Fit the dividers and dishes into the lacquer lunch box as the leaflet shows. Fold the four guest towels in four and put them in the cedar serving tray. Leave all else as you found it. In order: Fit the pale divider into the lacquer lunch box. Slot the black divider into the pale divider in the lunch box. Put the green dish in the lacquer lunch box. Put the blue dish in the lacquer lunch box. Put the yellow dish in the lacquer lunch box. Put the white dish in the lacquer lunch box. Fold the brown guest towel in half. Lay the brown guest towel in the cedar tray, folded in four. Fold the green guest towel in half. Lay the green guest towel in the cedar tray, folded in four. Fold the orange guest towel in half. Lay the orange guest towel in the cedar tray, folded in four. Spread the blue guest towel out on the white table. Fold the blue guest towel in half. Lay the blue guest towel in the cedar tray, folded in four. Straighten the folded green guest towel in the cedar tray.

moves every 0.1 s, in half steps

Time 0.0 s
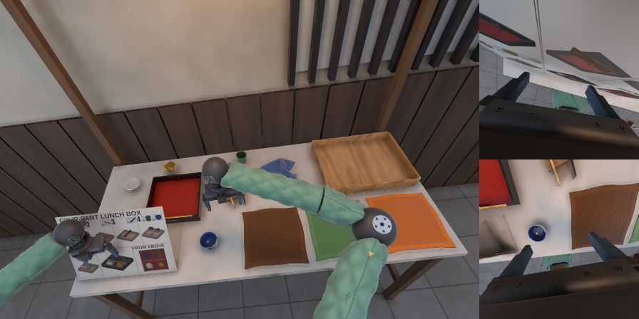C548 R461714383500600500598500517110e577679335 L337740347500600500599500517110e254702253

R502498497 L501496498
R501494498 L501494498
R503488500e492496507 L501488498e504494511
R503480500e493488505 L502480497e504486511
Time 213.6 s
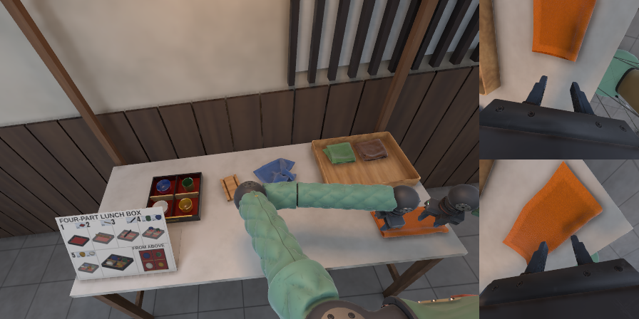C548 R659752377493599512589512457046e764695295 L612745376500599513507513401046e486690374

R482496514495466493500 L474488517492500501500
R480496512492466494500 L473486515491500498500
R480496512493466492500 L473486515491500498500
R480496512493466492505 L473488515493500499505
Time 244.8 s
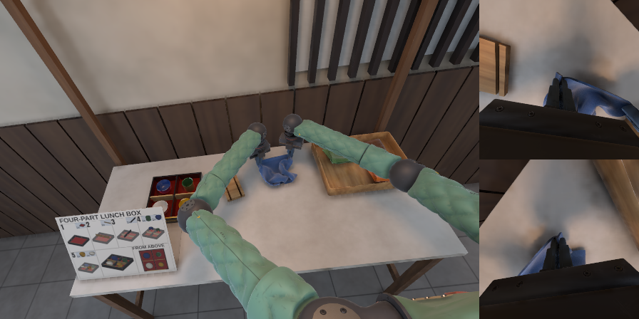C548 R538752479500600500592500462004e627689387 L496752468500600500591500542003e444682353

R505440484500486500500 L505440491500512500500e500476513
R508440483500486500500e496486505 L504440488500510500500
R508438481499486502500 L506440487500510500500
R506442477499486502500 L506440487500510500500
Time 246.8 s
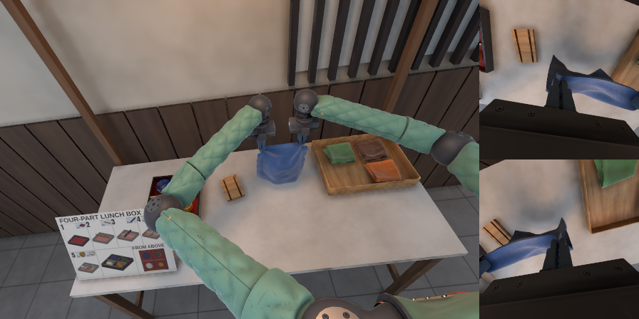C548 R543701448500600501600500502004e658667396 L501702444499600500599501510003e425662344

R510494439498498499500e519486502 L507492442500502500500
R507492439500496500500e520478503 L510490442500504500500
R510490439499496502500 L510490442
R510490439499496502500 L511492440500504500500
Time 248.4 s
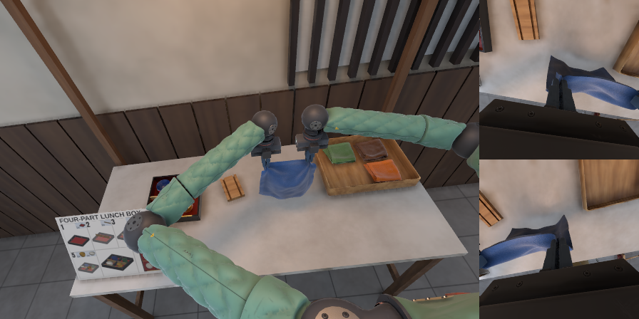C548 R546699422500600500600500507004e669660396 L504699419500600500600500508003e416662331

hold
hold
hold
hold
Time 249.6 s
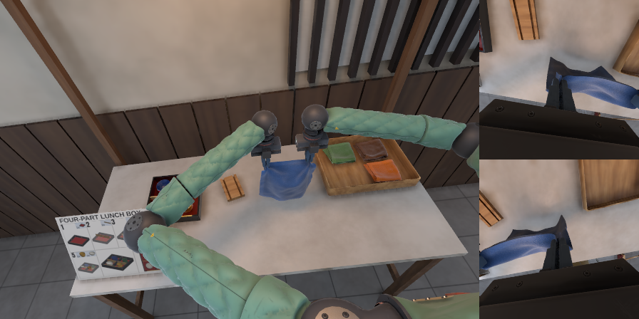C548 R546699422500600500600500507004e669660396 L504699419500600500600500507003e416662331

hold
hold
hold
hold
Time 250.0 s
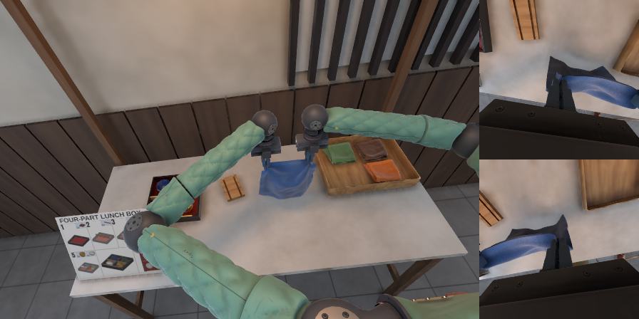C548 R546699422500600500600500507004e669660396 L504699419500600500600500507003e416662331

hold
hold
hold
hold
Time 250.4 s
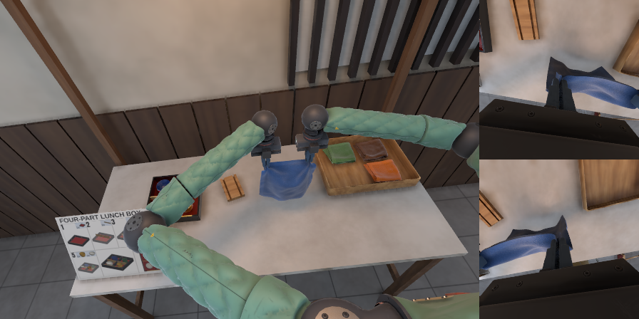C548 R546699422500600500600500507004e669660396 L504699419500600500600500507003e416662331

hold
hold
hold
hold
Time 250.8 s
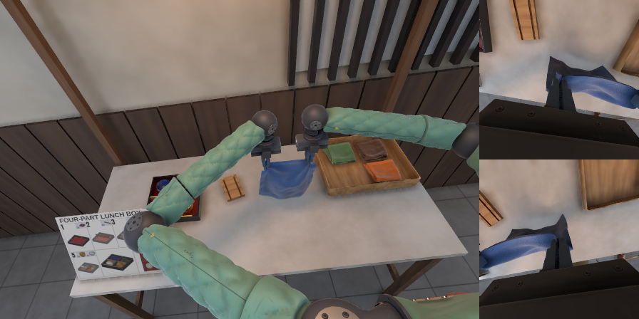C548 R546699422500600500600500507004e669660396 L504699419500600500600500507003e416662331

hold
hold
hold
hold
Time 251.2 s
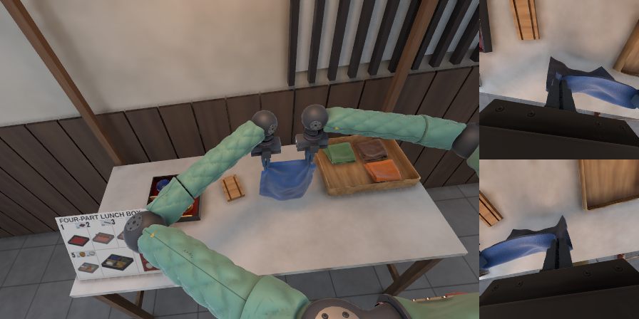C548 R546699422500600500600500507004e669660396 L504699419500600500600500507003e416662331

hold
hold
R502496497 L504496495
R504496485 L504498485
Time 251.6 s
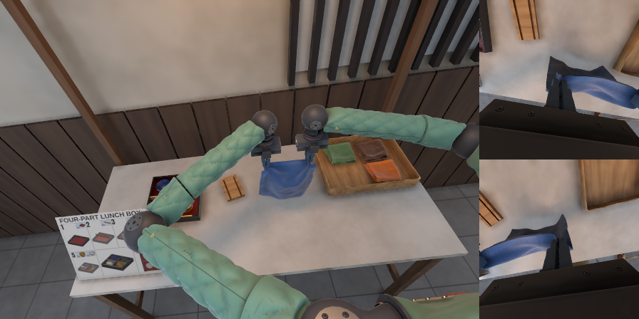C548 R546699422500600500600500507004e669660396 L504699419500600500600500507003e416662331

R504498472 L505498471
R505498455 L505498455
R506498444 L506498444
R508498435 L507500437e486498476
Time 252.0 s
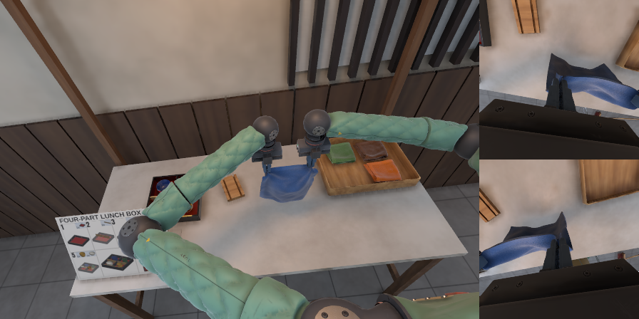C548 R547700414500600500600500507004e671661395 L504700411500600500600500507003e413662326

R507500437 L507500439e486498476
R505500438 L507498439e487498477
R505502438 L507500437
R507500437 L507500437
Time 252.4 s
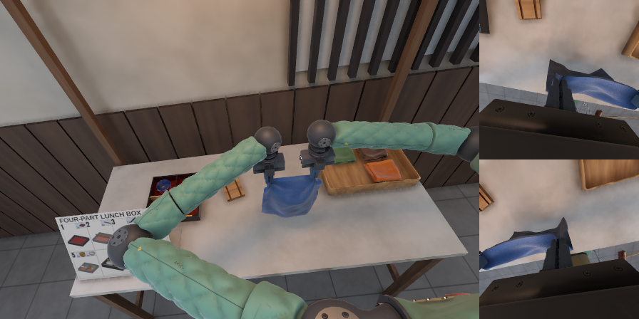C548 R548700401500600500600500507004e673663395 L505700398500600500600500507003e408660319

R507500439 L507500439
R507500439e505482504 L507500439
R507500437e505470507 L507500437
R507498437e502484504 L507498437
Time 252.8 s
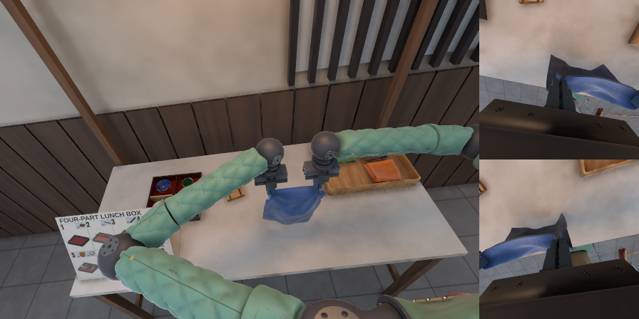C548 R549701388500600501600500507004e674660395 L506701385500600500600500507003e405659312

R507500437 L507500437
R507500439 L507500439
R507500439 L507500439
R507500437 L505500438500502500500
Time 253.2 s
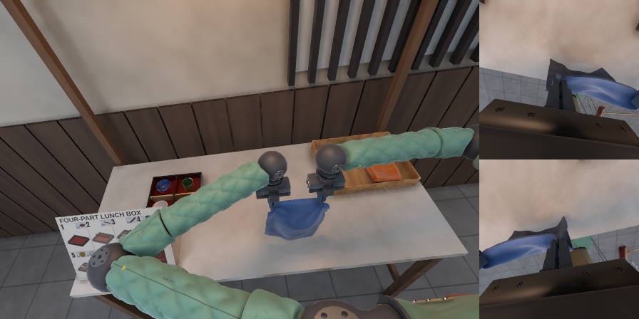C548 R550701375500600500600500507004e673661395 L507701372500600500600500507003e402658305

R507498439 L506500441
R507498452 L506498451
R505498468 L506498467
R502498484 L504498485
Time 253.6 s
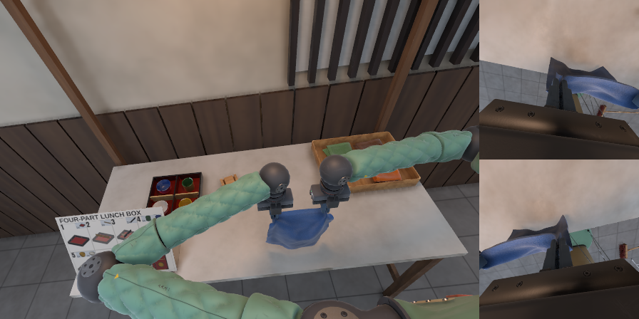C548 R551702365500600500600500507004e672663395 L508702362500600500600500506003e399657300

L504498495
hold
hold
hold
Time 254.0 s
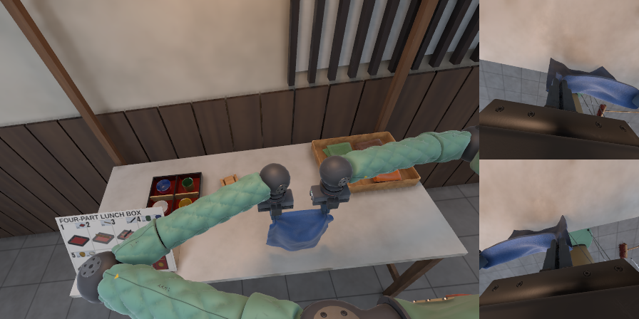C548 R551702365500600500600500507004e672663395 L508702362500600500600500506003e399657300

hold
hold
hold
R502504507 L501502508
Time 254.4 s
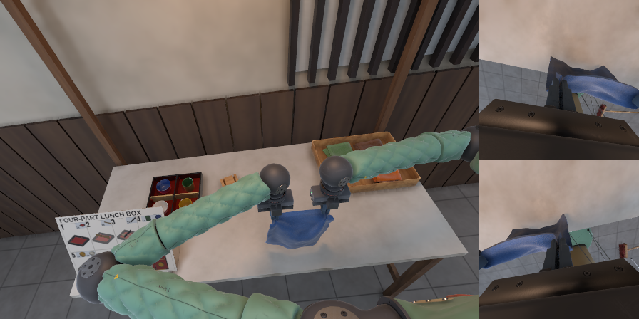C548 R551702365500600500600500507004e671663395 L508702362500600500600500506003e399657300

R502510517 L501508518
R502514530 L499514530
R500518538 L499518540e511508524
R499522543 L499520543e511510524
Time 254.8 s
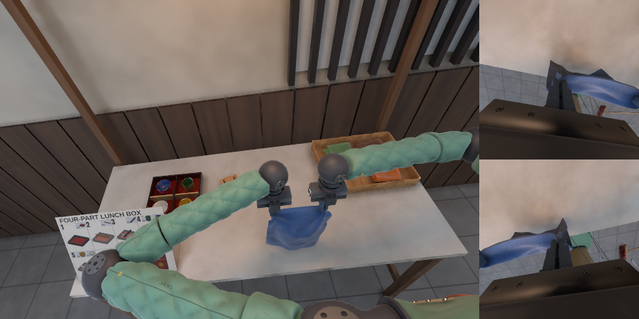C548 R550705371500600500600500507004e673664395 L507705368500600500600500506003e401658303

R501522541 L499518543
R499522543 L498520542
R499520540 L498520542502500501500
R498520542 L498520542
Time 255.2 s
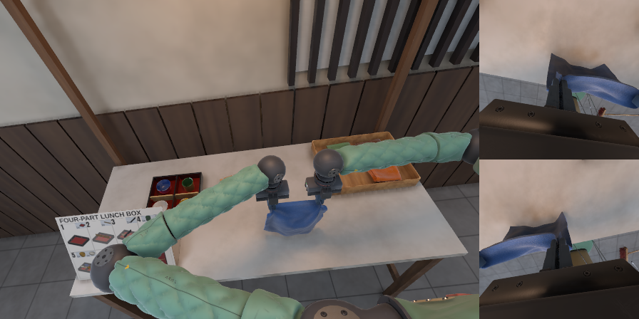C548 R550710381500600500600500507004e675665394 L506710378500600500600500506003e403661307

R499520543 L499518543
R499520543 L499520543
R499520543 L499522543
R498522542 L498522542
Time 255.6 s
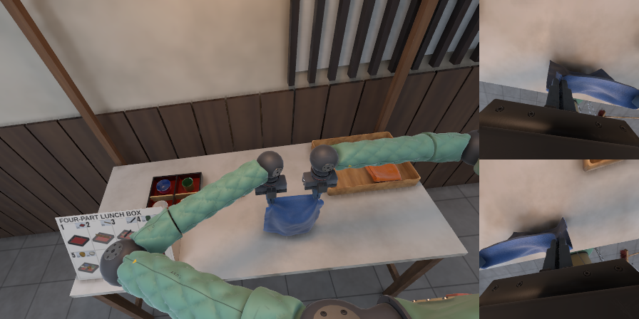C548 R549715390500600500600500507004e675666394 L506715387500600500600500507003e406664311

R499526540 L499524540
R500528538 L499528537
R500530536 L500530536
R500532533 L501530534
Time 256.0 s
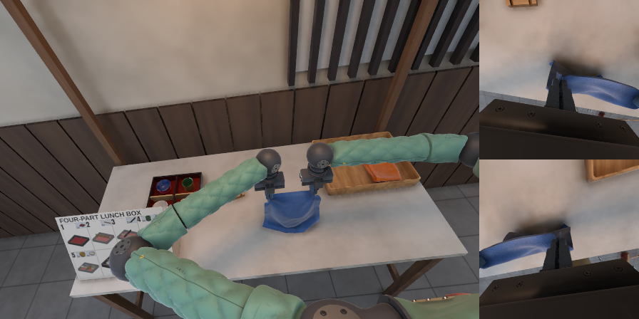C548 R549722399500600500600500507004e675668393 L505722396500600500600500507003e409668315

R500532533 L500530533
R500532533 L498532534e517514524
R500532533 L500532533
R500532533 L500532533
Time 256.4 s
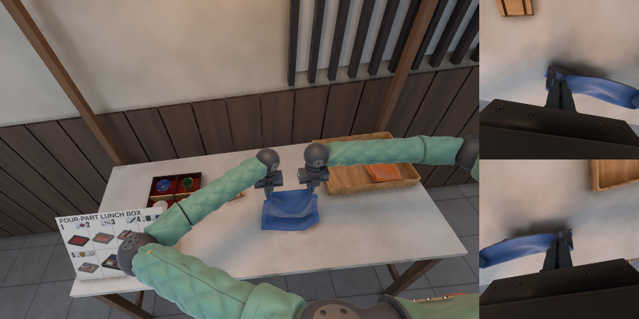C548 R548730407500600500600500507004e674671393 L504729404500600500600500507003e411671319

R500534533 L500534533
R500532533 L500532533
R498534534 L500532533
R498534534 L500534533
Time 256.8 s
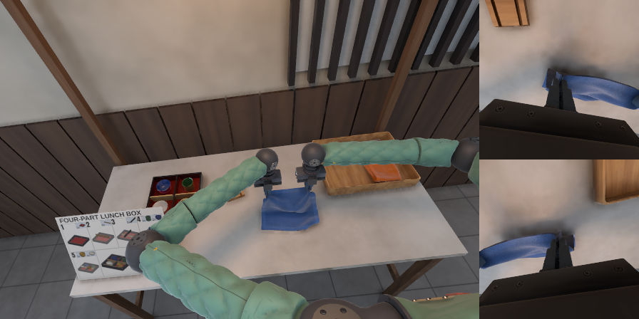C548 R547737414500600500600500507004e672673392 L504737411500600500600500507003e415674322

R500532533 L500532533
R500532533 L498532534
R500532533 L498532534
R500532533 L501532531
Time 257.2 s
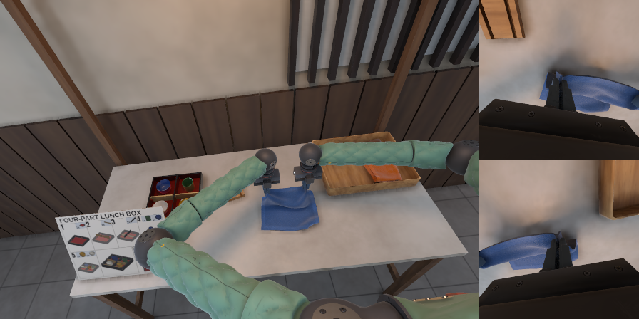C548 R547745422500600500600500507004e669676392 L503745419500600500600500507003e418678326

R501534534 L500532533
R500534533e474528495 L501532534
R500534533e474526495 L501534534e528516532
R500534533 L500534533
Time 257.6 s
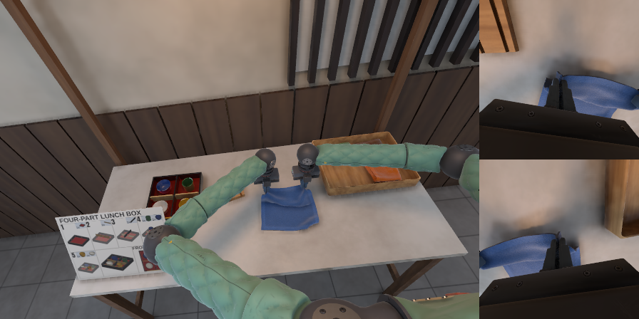C548 R546753429500600499600500507004e666680391 L503753427500600500600500507003e422681330

R500530533 L498530534
R500532533 L498532532
R500532533 L500532533
R500532533 L501532534
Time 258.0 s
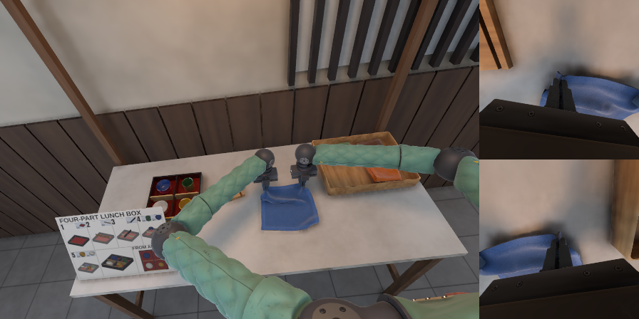C548 R546761437500600500600500507004e662682391 L503761434500600500600500507003e427685334

R500532533 L500530533
R500524526 L500524523
R500514516 L499514514
R501504506 L499504507
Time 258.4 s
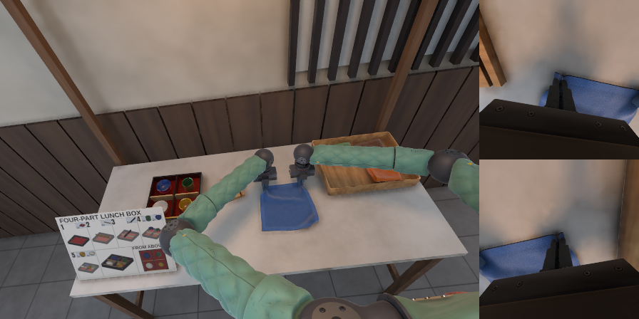C548 R546767443500600500600500507004e658684390 L502767440500600500600500507003e431687337

hold
hold
L502496497500500500500
R503496500500500500526 L501498498500500500527
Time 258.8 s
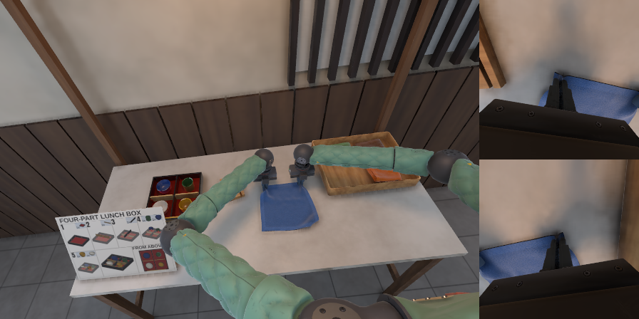C548 R546767443500600500600500507004e658684390 L502767440500600500600500507003e431687337

R508496499 L494498498
R516496500500500500536 L490496497500500500536
R514496498 L491496498
L497496498
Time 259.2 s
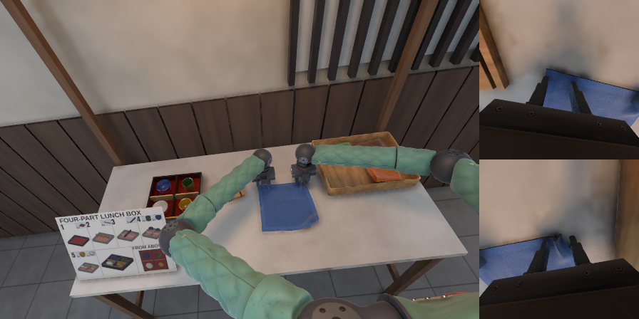C548 R548767443500600500600500507040e660684390 L500767440500600500600500507039e430687337

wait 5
L503496500
hold
hold
hold
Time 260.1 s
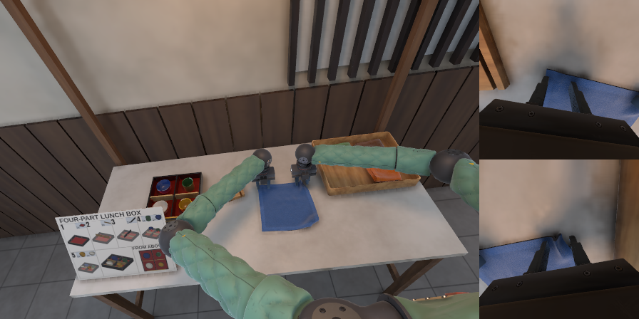C548 R548767443500600500600500507040e660684390 L500767440500600500600500507039e430687337

R501478498502500501503 L500478497500500500503
R502458497502500501506 L499458494500502500506
R506448492502506501500 L499448489500508500500e497482508
R508454483500516500500 L498454483500516500500e493480505
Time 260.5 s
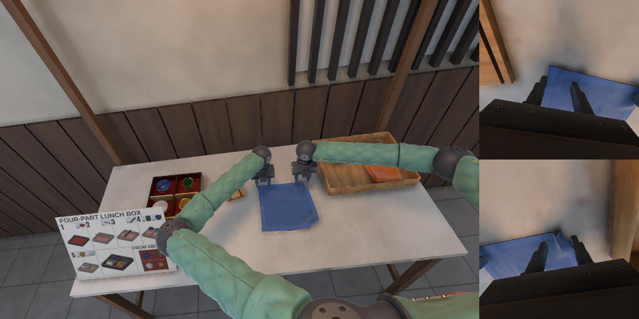C548 R548761443500600501600500505046e662681391 L500761439500600500600500505045e428684336

R506466482500526500500 L498464483500526500500
R505478481500532500504 L499478482500532500504
R505488481499534502500 L500488480500534500500
R505488481499534502500 L500488480500534500500
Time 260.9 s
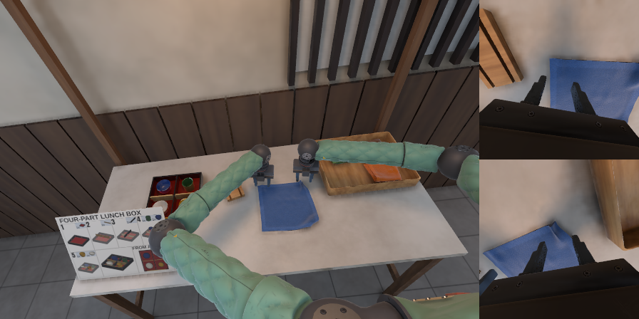C548 R549756439499600501599501483050e665680391 L499756436500600500598500483049e425681334

R506490479500534500500 L499488479500534500500
R507488478500534500503 L500486477500534500503
R506490477500534500500 L499488476500534500500
R506490477500534500500 L500488477500534500500
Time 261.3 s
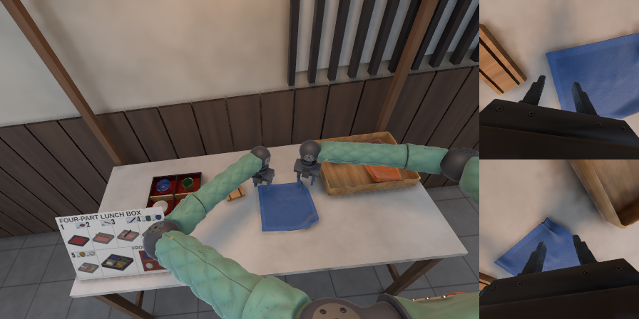C548 R550754435499600501591501459053e668682390 L498754431500600500591500459052e422679331

R505490478500534500500 L502490478499534502500
R505490478500534500503 L502490478499534502503e499490504
R503492477500534500500e493522492 L502492478500534500500
R503496477500532500500 L502494478500532500500
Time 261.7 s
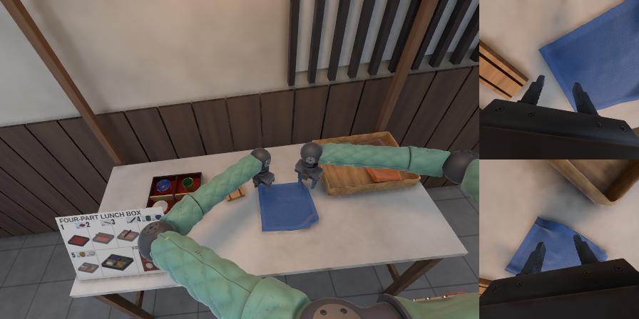C548 R550752431500600501578501437056e670685388 L498752427500600500578500437055e420676330

R501498476500532500500 L506498477500532500500
R500496477500534500500 L509498476500534500500
R499498476500534500500 L509498476500534500500
R499502479500534500500 L510500477500534500500
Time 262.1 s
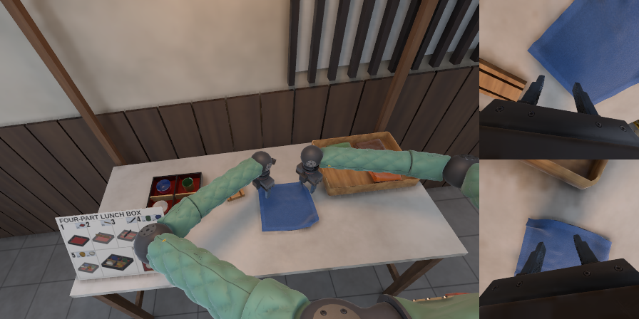C548 R550752426500600501560501420056e670688387 L499753423500600500560500420055e418675328

R499502476500534500500 L510500477500534500500
R499502476500534500500 L512502479500534500500
R496500476500534500500 L512500479500534500500
R496502476500534500500 L513502477500534500500
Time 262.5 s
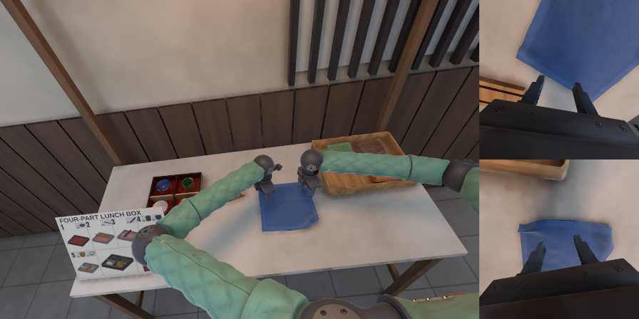C548 R549753421500600501537501407056e670692385 L501754418500600500537500407055e417674326

R497504478500534500500 L509502479500534500500e502494507
R499506479500534500500 L509504479500534500500e504496508
R498510480500530500500 L510508480500530500500
R496518479500526500500 L513518480500526500500
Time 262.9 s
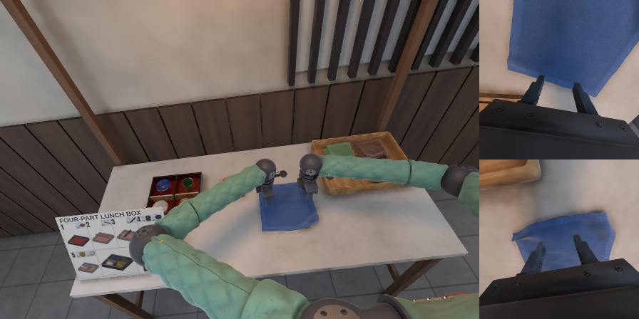C548 R548755417501600501514501401056e670696383 L503755414500600500513500401055e416673326

R496524486500514500500 L510524487500516500500
R496528492 L507528495
R500518497 L504518498
hold
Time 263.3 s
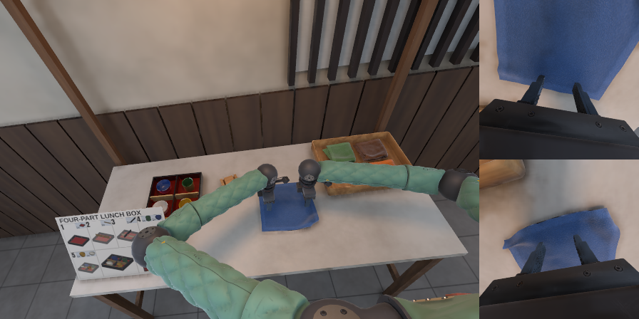C548 R547761416501600500507500400056e669699381 L504761413500600500506500400055e417675326

hold
hold
hold
R501502498 L500502500
R501508498500502500500 L502508501
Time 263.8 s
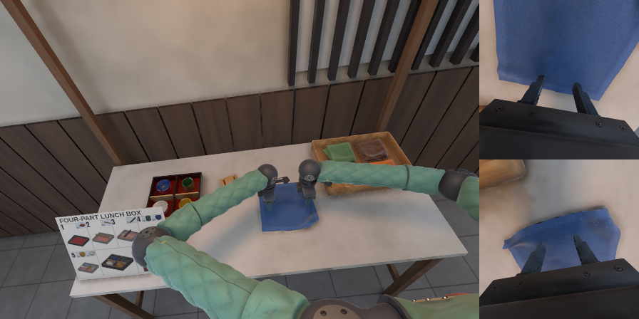C548 R547761416501600501508501400056e669699381 L504761413500600500507500400055e417676326

R501516498 L503516502
R500520500499500502500 L502520504
R502522501 L501520506500498503500
R503520500 L501518506
